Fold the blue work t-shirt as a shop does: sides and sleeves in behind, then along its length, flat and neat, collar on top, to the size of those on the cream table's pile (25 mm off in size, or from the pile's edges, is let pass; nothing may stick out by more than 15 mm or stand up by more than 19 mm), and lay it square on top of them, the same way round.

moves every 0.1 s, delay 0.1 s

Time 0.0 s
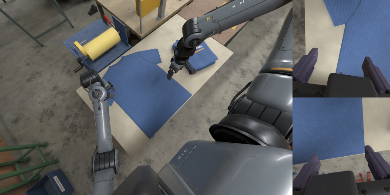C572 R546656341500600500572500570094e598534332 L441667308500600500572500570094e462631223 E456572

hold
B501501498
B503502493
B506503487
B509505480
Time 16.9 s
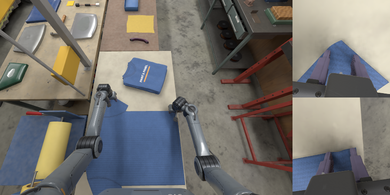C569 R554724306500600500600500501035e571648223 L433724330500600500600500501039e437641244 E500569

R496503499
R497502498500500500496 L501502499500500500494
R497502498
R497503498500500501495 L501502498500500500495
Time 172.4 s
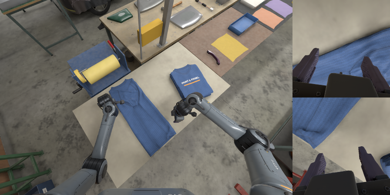C569 R555709293500600500500500600070e609624248 L441713307500600500500500600089e443649220 E500569

B507448576
B507450573
B507453570
B506455567
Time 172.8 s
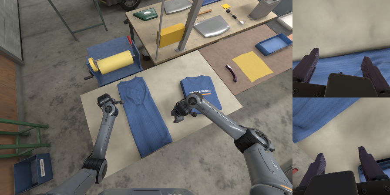C569 R555709293500600500500500600070e609624248 L441713307500600500500500600089e443649220 E500569

B506458562
B505461557
B504465553
B504468547
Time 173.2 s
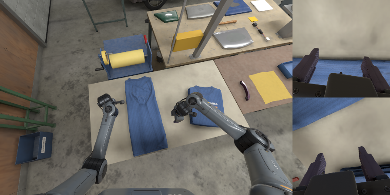C569 R555709293500600500500500600070e609624248 L441713307500600500500500600089e443649220 E500569

B503472541
B502476535
B502481529
B502485522
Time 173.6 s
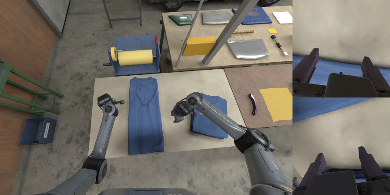C569 R555708294500600500500500600070e609624248 L441713307500600500500500600089e443649220 E500569

B501489515
B500494509
hold
hold
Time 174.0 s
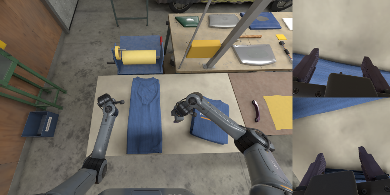C569 R555708294500600500500500600070e609624248 L441713307500600500500500600089e443649220 E500569

hold
hold
hold
hold
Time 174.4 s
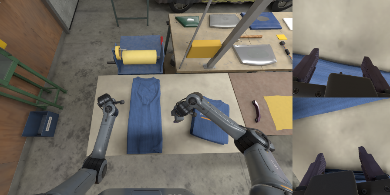C569 R555709293500600500500500600070e609624248 L441713307500600500500500600089e443649220 E500569

R498500497500500500466 L503500496500500500460
R495500493e501497502 L506500491500500500460
R491501489e502495505 L510500485500500500460
R489500487e502495505 L513500482
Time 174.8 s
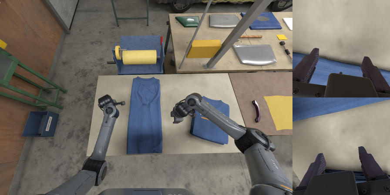C569 R553709291500600500500500600070e610623248 L443713304500600500500500600089e443649219 E500569

R487501483e501496505 L515501478
R484502479e500496505 L517501474500499500500
R483504476500499500500e498499504 L519502469
R482505475e496504500 L521502467500500500460
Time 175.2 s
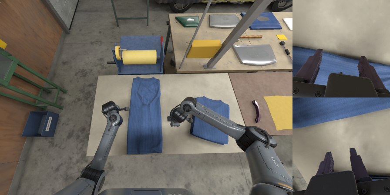C569 R547709283500600500500500600036e610621250 L450714294500600500499500600068e442650210 E500569

R482506474 L521502466
R483506473 L519502467499499500500
R485507474500499500500 L518503468
R485508475 L517504468
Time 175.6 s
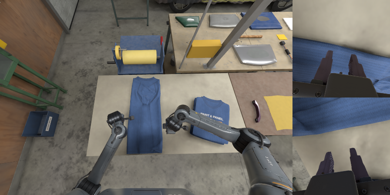C569 R539712272500600500499500600036e607624249 L459714279500600500499500600035e438650198 E500569

R486509475 L516504468
R488509475 L514504468
R489509475500499500500 L514504469
R490510475 L513505469500499500500
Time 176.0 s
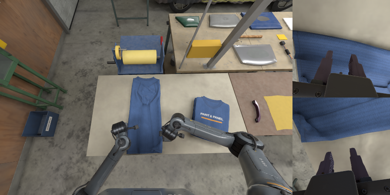C569 R534716261500600500498500600036e605628246 L466716265500600500498500600035e435648189 E500569

R491512476 L511506470
R492513475 L510507470
R493515476e498508485 L509512470
R494518476e499507485 L508517471
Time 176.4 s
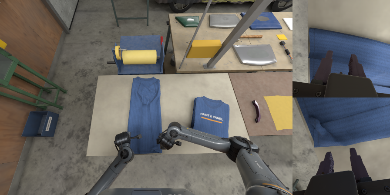C569 R529721250500600500498500600036e603632241 L471719251500600500498500600035e434646179 E500569

R495518478e499505489 L507520474
R495517482e499504493 L506521477
R496515485 L504519481
R498512487 L503517484
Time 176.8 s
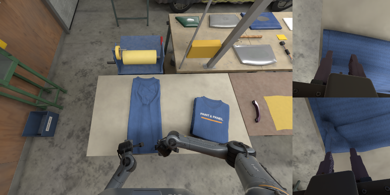C569 R527730240501600500498500600036e602635236 L474728240500600499498501600035e443641168 E500569

R499510491 L502513489
R499507494 L501509492
R499503497
R500501499 L500501499
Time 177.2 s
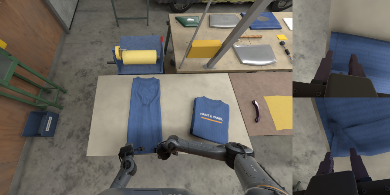C569 R527733237500600500498500600036e601636235 L474733235500600500498500600035e447639163 E500569

hold
hold
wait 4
L499500500
hold
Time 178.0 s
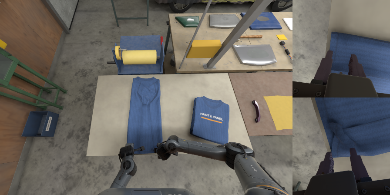C569 R527733237500600500498500600036e601636235 L474733235500600500498500600035e448638163 E500569

hold
hold
R499503500 L500503499
R499506500 L500506499
R498509501 L499509500
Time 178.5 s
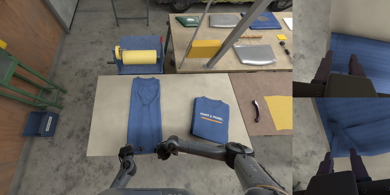C569 R527734237500600500498500600036e601636235 L474734235500600500498500600035e448638163 E500569

R497511502500500501500 L499511501
R497512501 L500512500
R498511501 L500511500501500500500
R498509501 L499509499
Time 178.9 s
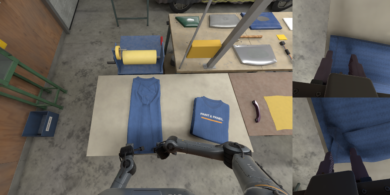C569 R526739237500600500498500600036e599637235 L474739235500600500498500600035e450639164 E500569

R498507501 L499507500
R499504500 L500504500
hold
hold
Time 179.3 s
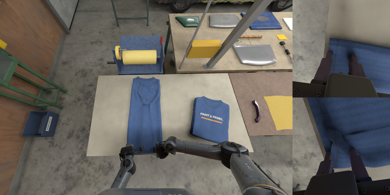C569 R525742237500600500498500600036e597638236 L474742235500600500498500600035e452639164 E500569

hold
hold
hold
R500500499
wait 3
R500501500
L500501500
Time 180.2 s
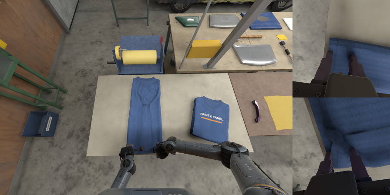C569 R525742237500600500498500600036e597638236 L474742235500600500498500600035e452639164 E500569

R500502500
L500501500
R500501500
R500501500 L500501500
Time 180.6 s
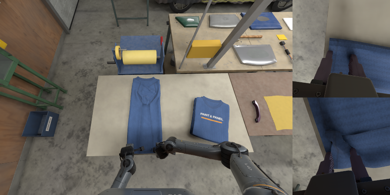C569 R525742237500600500498500600036e597638236 L474742235500600500498500600035e452639164 E500569

R500502500
L500501500
hold
R500502500 L500501500
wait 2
